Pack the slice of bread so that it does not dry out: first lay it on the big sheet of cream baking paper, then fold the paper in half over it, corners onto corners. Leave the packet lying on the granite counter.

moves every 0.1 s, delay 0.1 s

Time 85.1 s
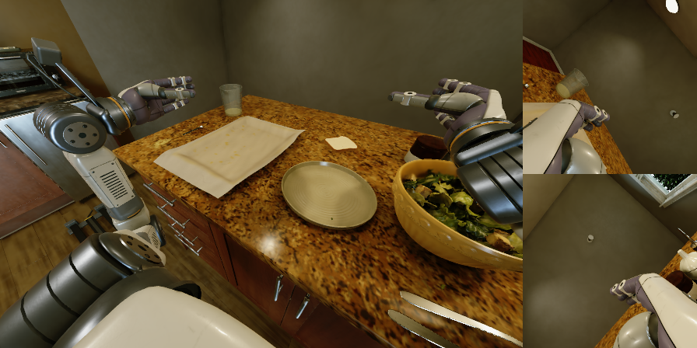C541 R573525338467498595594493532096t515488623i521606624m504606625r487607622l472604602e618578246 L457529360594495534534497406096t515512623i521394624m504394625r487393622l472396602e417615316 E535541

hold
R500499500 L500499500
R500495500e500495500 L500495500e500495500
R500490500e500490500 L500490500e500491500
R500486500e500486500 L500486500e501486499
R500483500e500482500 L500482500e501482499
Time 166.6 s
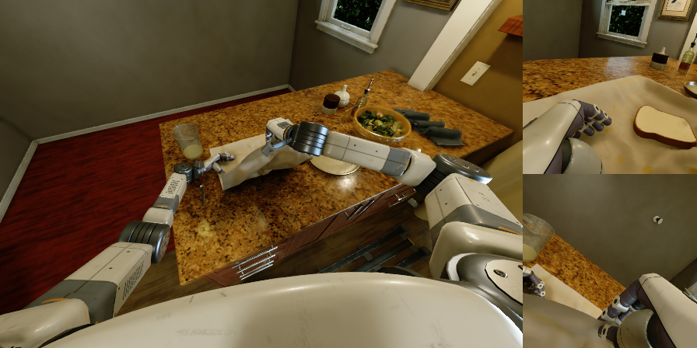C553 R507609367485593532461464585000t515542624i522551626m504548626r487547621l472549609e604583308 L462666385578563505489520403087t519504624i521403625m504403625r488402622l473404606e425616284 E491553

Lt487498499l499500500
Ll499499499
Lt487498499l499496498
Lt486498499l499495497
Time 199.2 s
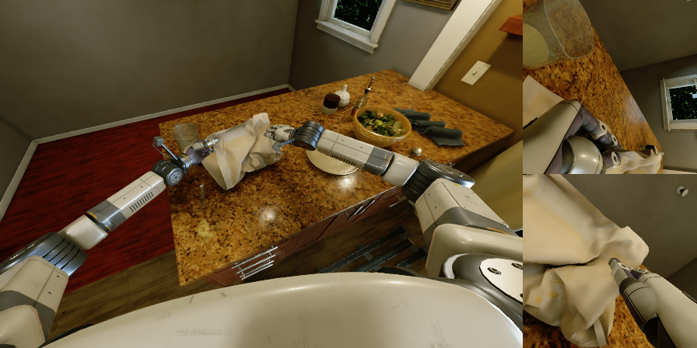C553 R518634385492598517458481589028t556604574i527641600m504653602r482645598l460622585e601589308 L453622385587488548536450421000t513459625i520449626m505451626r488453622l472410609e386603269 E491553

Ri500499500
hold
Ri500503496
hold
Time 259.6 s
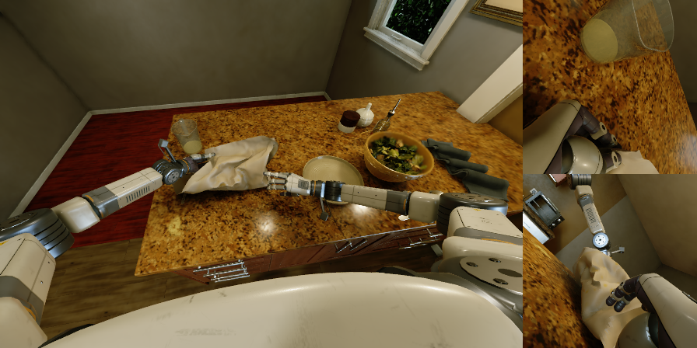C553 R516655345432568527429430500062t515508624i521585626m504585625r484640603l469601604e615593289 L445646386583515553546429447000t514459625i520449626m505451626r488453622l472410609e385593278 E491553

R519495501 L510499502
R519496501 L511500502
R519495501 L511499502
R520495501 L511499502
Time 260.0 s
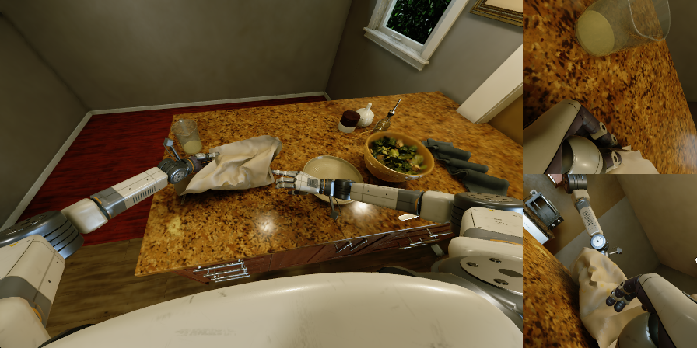C553 R525653346432568527429430500062t515508624i521585626m504585625r484640603l469601604e619589287 L449645387583514553546429447000t514459625i520449626m505451626r488453622l472410609e387595278 E491553

R519495501 L511499502
R518496501 L512499502
R516497500l499503498 L510499502
R510498500 L506500501
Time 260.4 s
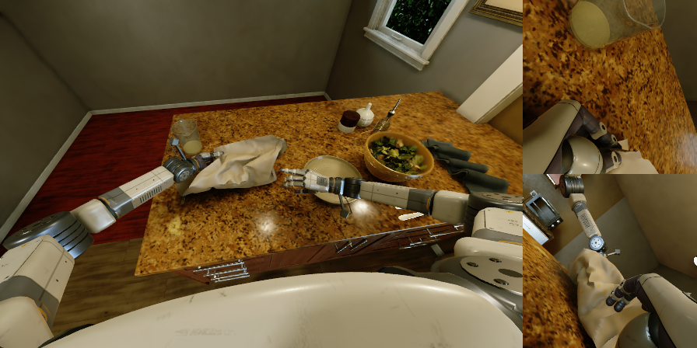C553 R533651346432568528429430500062t515508624i521585626m504585625r484640603l469602604e622586285 L454645388583515553546429447000t514459625i520449626m505451626r488453622l472410609e390598279 E491553

hold
hold
hold
hold
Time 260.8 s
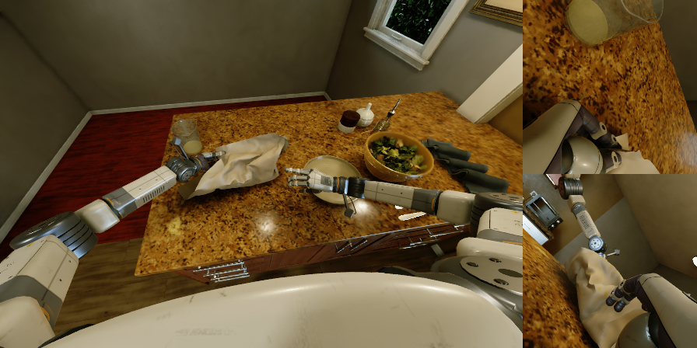C553 R534651346432568527429430500062t515508624i521585626m504585625r484640603l469601604e622585285 L455645388583515553546429447000t514459625i520449626m505451626r488453622l472410609e391598279 E491553

R500495499500501500500t500496500i500504500m500504500r502474515l503490504 Lt503482493i500511496m500506497
R500490499499503500500r504458518 Lt502494497i501501500m499496500r499495500
R500487498498505499500r503458514 Lt501517500i501479502m499480501r497476503
R499485498498505499500r502477504 Lt501532500i500469501m500464500r499465501
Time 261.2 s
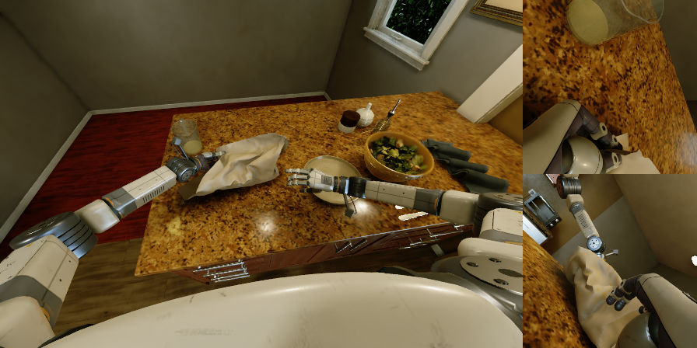C553 R534648346433569529429430503068t515505624i521589626m504588625r486607620l473589609e624583283 L455645388583515553546429447000t514459624i522449626m504449626r487450622l472410609e390598279 E491553

R499483497498505499500m500501500r501489501 Lt501534500i499470499r500467499
R499484497497506500500 Lt500521499i499480497r501485498
R499484498497506500500 Li499490498m500493498r501491498
R499484498498506499500 L499500500m500497499r501496499
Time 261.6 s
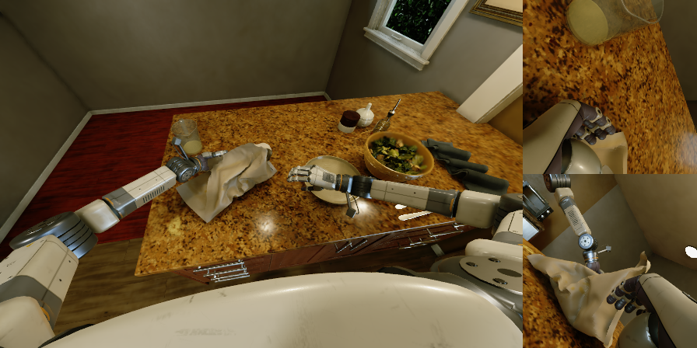C553 R534642345437571531429431512070t515504624i521589626m504589625r488591622l473588610e628578279 L455645388583514553546429447062t515492624i521415625m504415626r487416622l472410609e391598279 E491553

R498484499498507499500 L491499498
R497485500497508499500 L482498495
R496486501497508499500 L477497493
R496488501497508499500 L476496493
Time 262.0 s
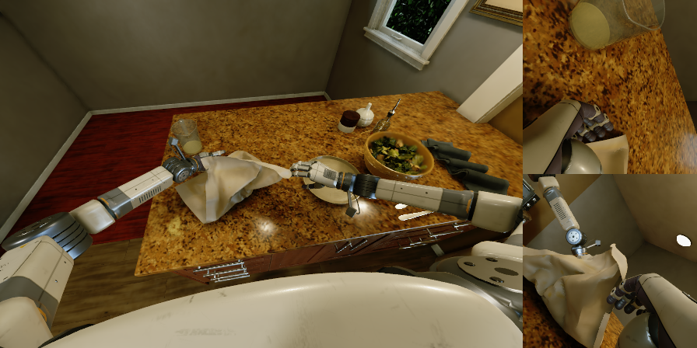C553 R533635345441573535429433522070t515504624i521589626m504589625r488590622l473588610e630575276 L450644387583515554546429447066t515494624i521413625m504413625r488412622l472410609e386596277 E491553

R495489501497508499500 L477495493500501501500
R496490502496508499500 L477494492501502503500
R496491503496508499500 L477488490503504508500e481479491
R495492502497508499500 L476482488504505512500e479477488
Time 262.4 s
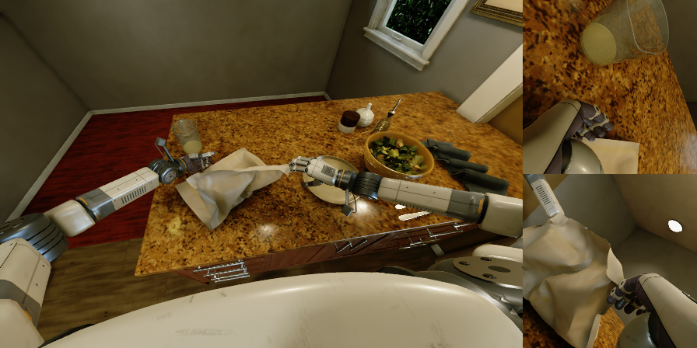C553 R532631346447576538432435534070t515504624i521589626m504589625r488590622l473588610e631575273 L440642384584517552548431445066t515494624i521413625m504413625r488412622l472410609e379588274 E491553

R493492502497508499500 L476479486505507514500
R493493502497508499500 L477478485506508515500
R492493502497507499500 L478477486506508516500
R495493502497507499500e489537480 L479478487506507516500
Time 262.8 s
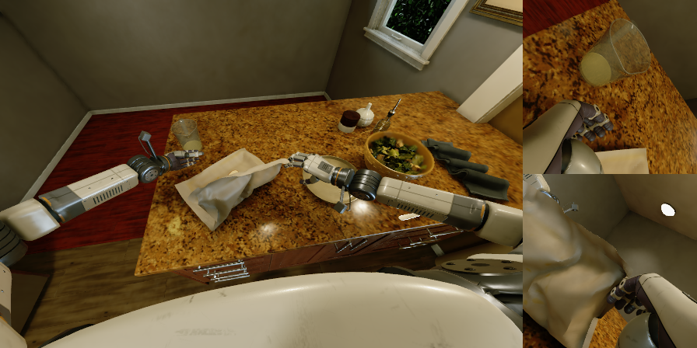C553 R529627347453579540435438544070t515504624i521589626m504589625r488590622l473588610e630584268 L430633378584531546555447435066t515494624i521413625m504413625r488412622l472410609e371578268 E491553

R496493504497508499500e485540479 L481480487506507516500
R497494503497509498500 L483482487505508516500
R495492504497509498500 L486485487505508516500
R495493504497508499500 L488488488506508515500
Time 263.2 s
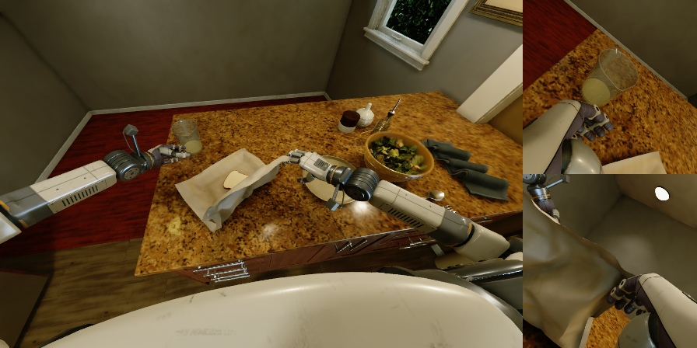C553 R527625348459582541439442555070t515504624i521589626m504589625r488590622l473588610e623600261 L422626372579547540558466426066t515494624i521413625m504413625r488412622l472410609e366571261 E491553

R495494505497508499500 L490491489506508515500
R495494504497508499500 L492493490506508516500
R495494503498507499500 L495495489505507516500
R496495502498505499500 L495495489506507516500
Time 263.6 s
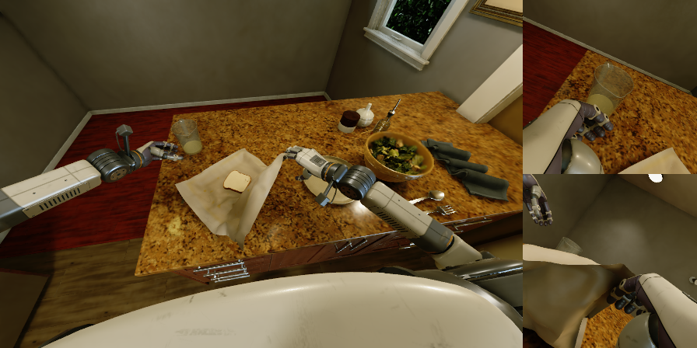C553 R526622349465584542446446564070t515504624i521589626m504589625r488590622l473588610e615610259 L417623367571561536554486417066t515494624i521413625m504413625r488412622l472410609e363568256 E491553

R498498501 L496496489506508516500
R500499501500501500500 L496497490506508515500
L497497490505507515500
R500500500 L497498489505507516500
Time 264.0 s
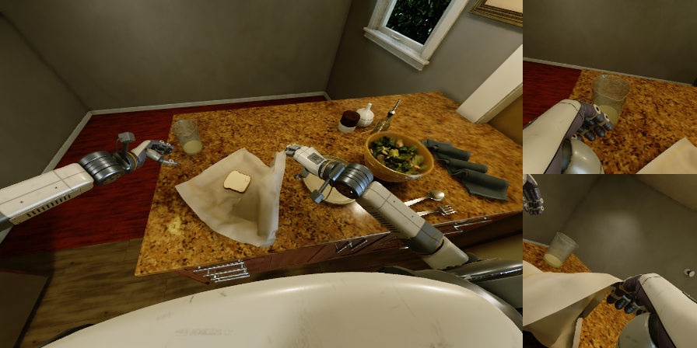C553 R525622350467585542448447567070t515504624i521589626m504589625r488590622l473588610e613612260 L415622362559573535546506411066t515494624i521413625m504413625r488412622l472410609e361566252 E491553

L497498489506508516500
L497498489506508515500
L497497489506507515500
L496497490506507516500e497494491
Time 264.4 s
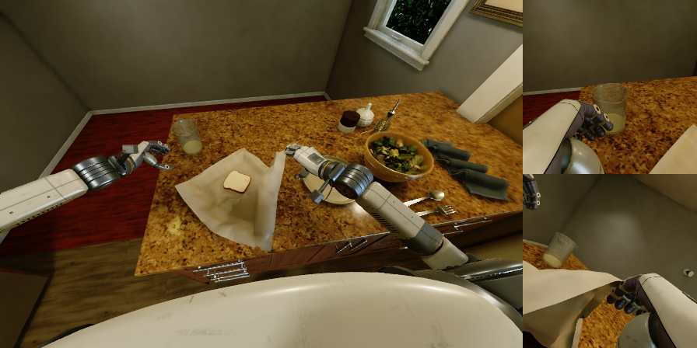C553 R525622350467585542448447567070t515504624i521589626m504589625r488590622l473588610e613612260 L413621358545582536532522408066t515494624i521413625m504413625r488412622l472410609e360565248 E491553

L497498490505508516500
L498498489505508516500
L497498488506507516500
L497498489506507515500
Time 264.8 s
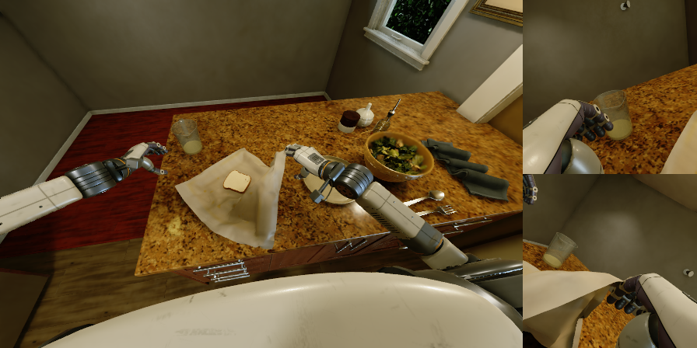C553 R525622350467585542448447567070t515504624i521589626m504589625r488590622l473588610e613612260 L411620353528588539515536408066t515494624i521413625m504413625r488412622l472410609e359563243 E491553

L496498489505508515500
L496499489505508515500
L497499490505507514500
L498500491505506512500
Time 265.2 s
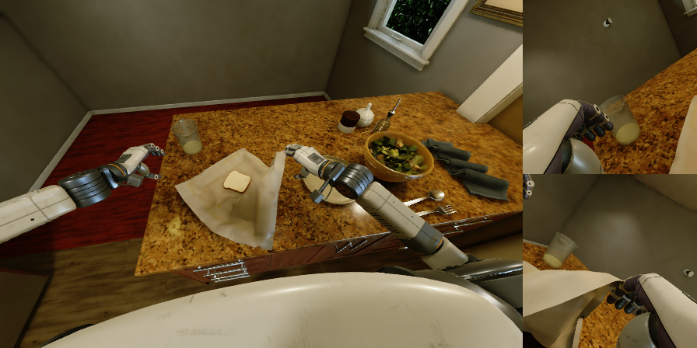C553 R525621350467585542448447567070t515504624i521589626m504589625r488590622l473588610e613612260 L409619349513589544496545411066t515494624i521413625m504413625r488412622l472410609e358562239 E491553

L499500495503503507500
L499500498501501503500
hold
hold
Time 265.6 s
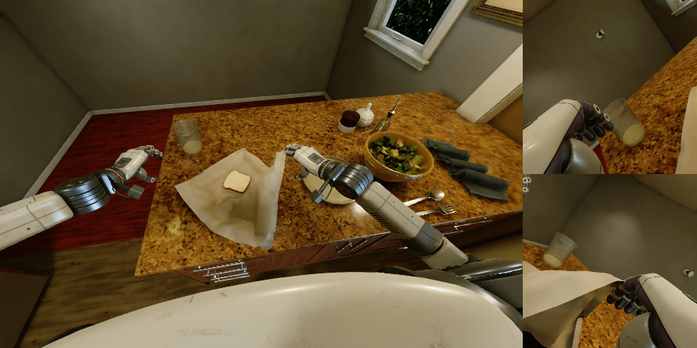C553 R525621350467585542448447567070t515504624i521589626m504589625r488590622l473588610e613612260 L408619347506588547488547413066t515494624i521413625m504413625r488412622l472410609e358562238 E491553

hold
hold
hold
hold
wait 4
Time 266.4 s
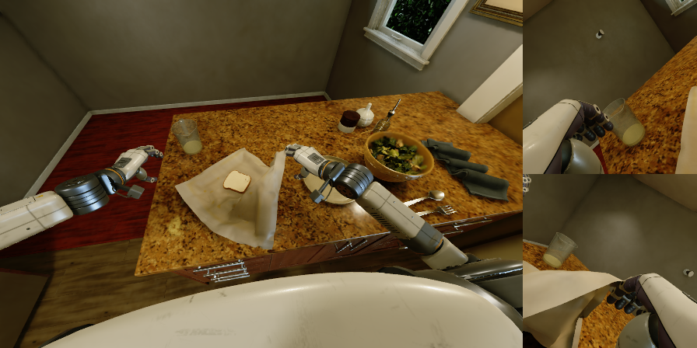C553 R525621350467585542448447567070t515504624i521589626m504589625r488590622l473588610e613612260 L408619347507588547488547413066t515494624i521413625m504413625r488412622l472410609e358562238 E491553

hold
hold
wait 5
R511496499503495499500t500493500i500507500m500507500r500507500l500507498 L500508499502505499500t500498500i500502500m500501500r500502500l500502500
R521492498506491497500 L500516498504510498500
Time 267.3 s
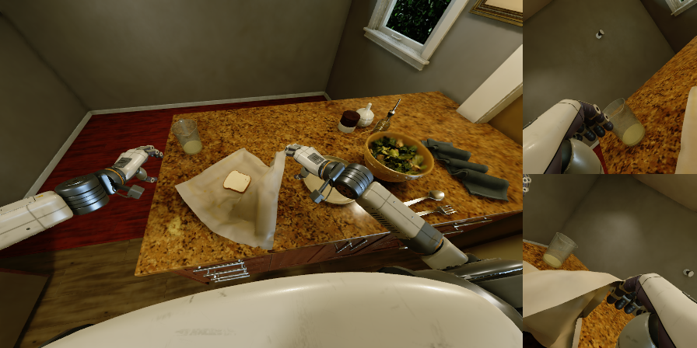C553 R526621350466584542446446564073t515503624i521591626m504591625r488592622l473589609e616609260 L408620347508588547486548414066t515494624i521413625m504413625r488412622l473411609e358563237 E491553

R525491497507490497500l499507497 L500519497504512497500
R522492497506490498500l499506498 L501518497504512497500m500501500
R519492497505491498500 L502517498504511498500
R514493497505493498500 L503515499503510498500
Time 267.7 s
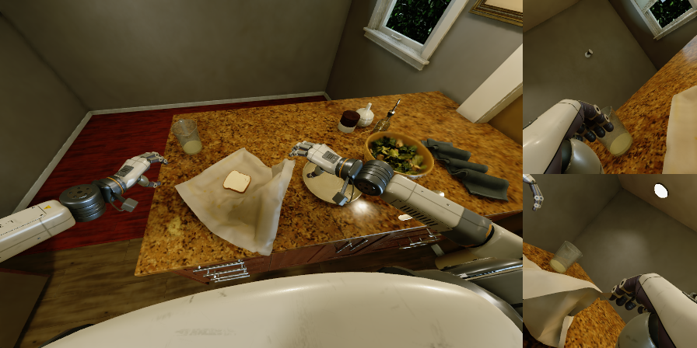C553 R535617349463582545435443551084t515497624i521596626m504596625r488597622l473595607e630586261 L409628346520584550473554420063t515492624i521415625m504414625r488414622l472412609e359570234 E491553

R511495497504494498500 L500513499502507499500
R507495497504494499500 L498512498502506499500
R506495497504494499500 L499510498502506499500e511534487
R509495496504494498500 L498511497502506499500e514536487
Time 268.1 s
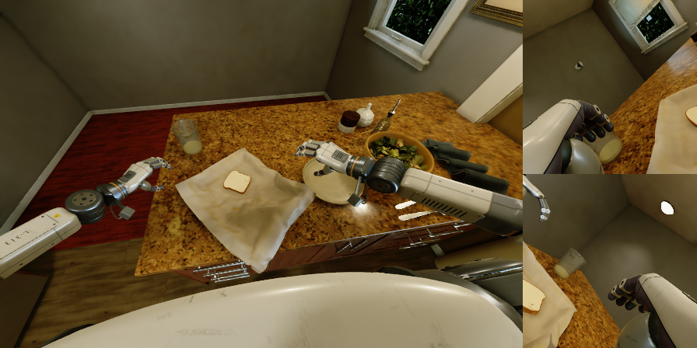C553 R539615347461579547430442541084t515497624i521596626m504596625r488597622l473596607e635569264 L410633345527582550466557425063t515492624i521415625m504415625r488414622l472412609e363583230 E491553

R510494495504494498500 L498511499503506499500e515535490
R509494494504493499500 L498512499503507499500e516532493
R508495492504492498500 L499513498503508498500e516529497
R508494490505491497500 L500515498503509498500e517528500
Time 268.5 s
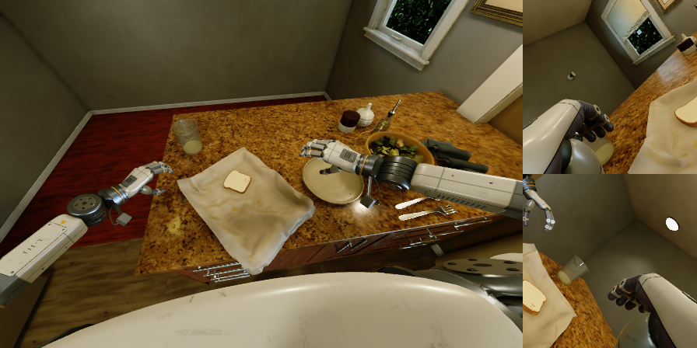C553 R543612345459577548425441530084t515497624i521596626m504596625r488597622l473596607e637557265 L409638344534580550459560431063t515492624i521415625m504415625r488414622l472412609e369597226 E491553

R507492486507489497500 L500520498504512497500e520530505
R506491483508486497500 L500524498505514497500
R505490482508485497500e502485491 L500525498506515497500
R505490483509486497500e502488490 L500524498506515497500
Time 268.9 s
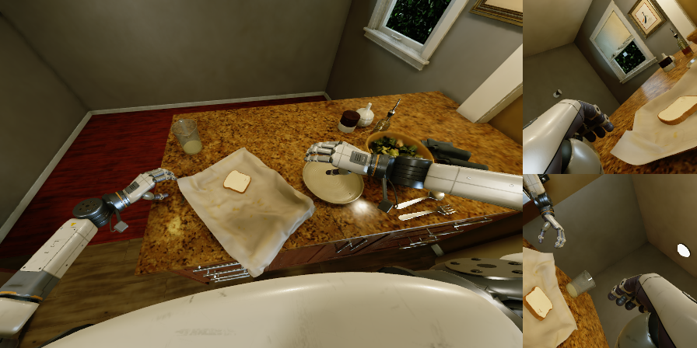C553 R546607338453574548418443508084t515497624i521596626m504596625r488597622l473596607e637549261 L410647343546575548450567445063t515492624i521415625m504415625r488414622l472412609e378609230 E491553

R505491485508487497500 L501522498505514497500
R504494489506490497500 L501516498503511498500
R502498494 L501509498
hold
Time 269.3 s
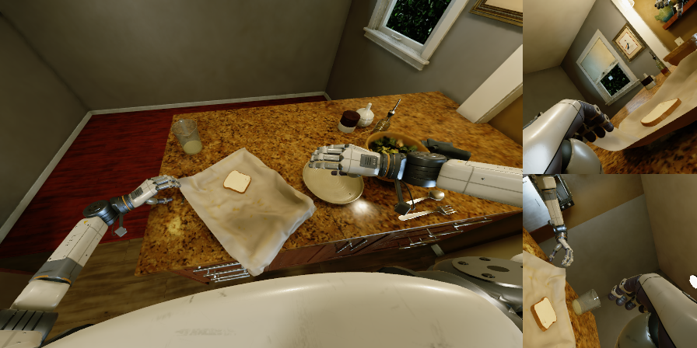C553 R547605333449571548416446492084t515497624i521596626m504596625r488597622l473596607e637546258 L410654342556570544445571456063t515492624i521415625m504415625r488414622l472412609e383613238 E491553

hold
hold
hold
hold
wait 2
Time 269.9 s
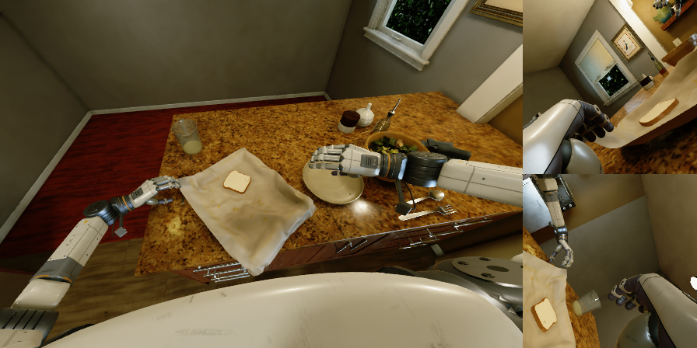C553 R547605333449572548416446492084t515497624i521596626m504596625r488597622l473596607e637546259 L410654342556571544444571456063t515492624i521415625m504415625r488414622l472412609e382613238 E491553

R500508491497502502500 L502499499502495502500t500505500i500495500m500495500r500495500l500497500
R500517482494504504500 L504498497504490503500t500507500i500493500m500493500r500493500l500495499
R501523474492506504500 L505496495505487504500
R501525472490507504500 L505495495505486505500l500497499
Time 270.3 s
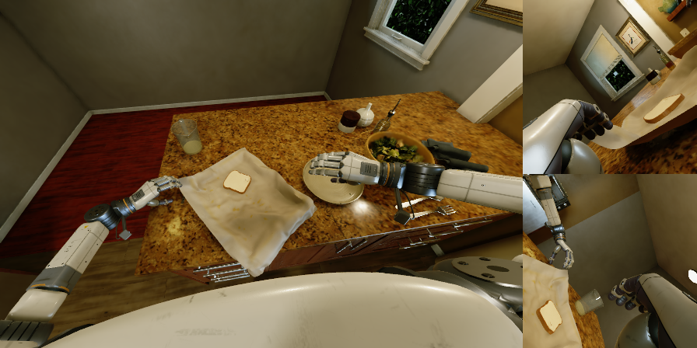C553 R547611327448573545419442500084t515497624i521596626m504596625r488597622l473596607e638545257 L411653341547571553447571453075t515498624i521408625m504408625r488408622l472407608e383614230 E491553

R499527471490507505500 L506496496505486505500
R497528473490506505500 L506497497505485505500
R495527475491505504500 L506498497505485505500
R492527476492505504500 L507498497505486505500
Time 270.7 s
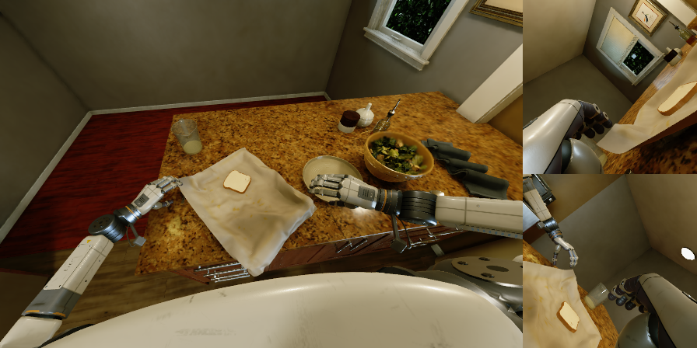C553 R546623315447575540424438516084t515497624i521596626m504596625r488597622l473596607e638547257 L413652340529569566453570447076t515499624i521408625m504408625r488407622l472406607e386616219 E491553

R487526478493504503500 L510499501504489504500
R484525480495503502500 L512501505503492502500
R482524482495503502500 L513504508501496501500
R481524483495503502500 L513506510
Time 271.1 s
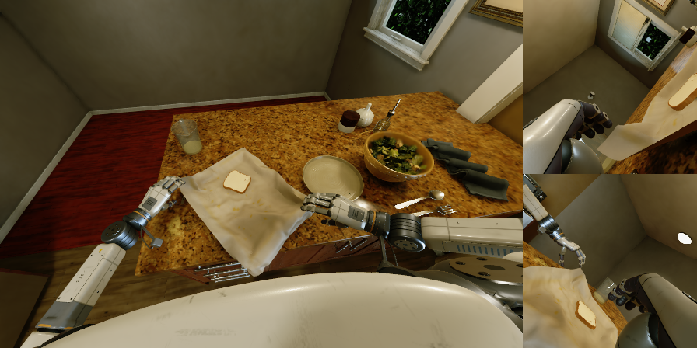C553 R539634306446576536428436526084t515497624i521596626m504596625r488597622l473596607e637556261 L417652342517567572457571444076t515499624i521408625m504408625r488407622l472406607e391620216 E491553

R481524483496503502500 L512506510
R482524483496503502500 L511505509
R482524482496503502500 L511505509
R482524482496503502500 L510504509
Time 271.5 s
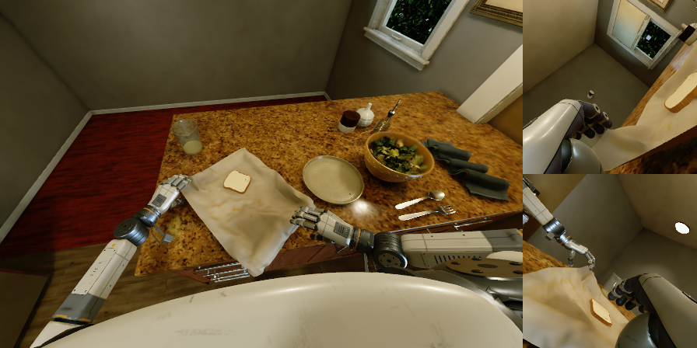C553 R531644299445576534431436534084t515497624i521596626m504596625r488597622l473596607e635568265 L422654346517567572457571444076t515499624i521408625m504408625r488407622l472406607e393622220 E491553

R484521485496502502500 L509505508
R486517487497502501500 L508504508
R492510493 L505503505
R497504497499500500500 L502501502
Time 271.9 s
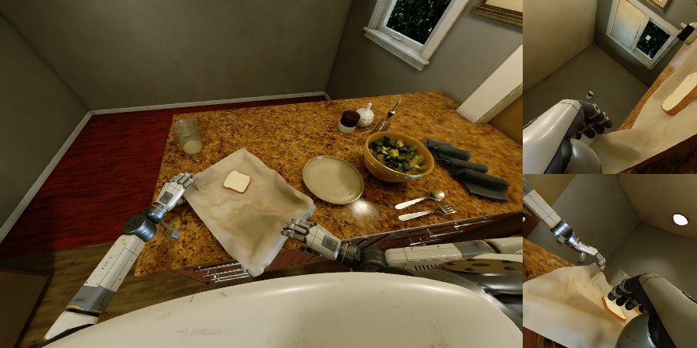C553 R526651293445577532433436538084t515497624i521596626m504596625r488597622l473596607e632578266 L425656349517568572457571444076t515499624i521408625m504408625r488407622l472406607e395624223 E491553

hold
hold
Lt500493500i500507500m500505500r500505500l500504502
hold
Lt500493500i500506500m500505500r500505500
